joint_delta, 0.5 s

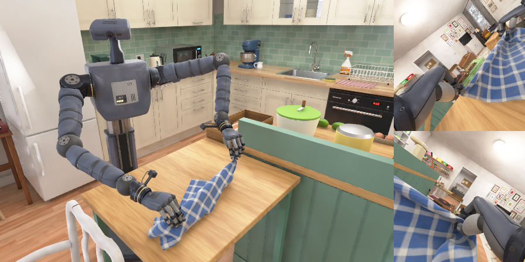R joints 57 18 -68 50 -28 -1 92, 788 -61 72, 55 36 -75, 70 30 65, 0, tips 16 35 126, 22 49 125, 4 49 126, -12 47 122, -28 49 109. L joints -64 129 20 105 137 36 -31, 614 297 119, 54 -10 -84, -78 31 -54, 0, tips 9 -51 121, 20 -42 123, 4 -56 128, -13 -47 121, -28 -49 109. Torso joints 750. Base. Camera 1395 -362 679, -78 48 -40, 53 85 -2

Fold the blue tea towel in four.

R495437567381469570460500t502534485i496483492m501490495r500501500l500501500 L476544486459495523553500t509479489i498510495m500514493r500500500l500499500 B500500500
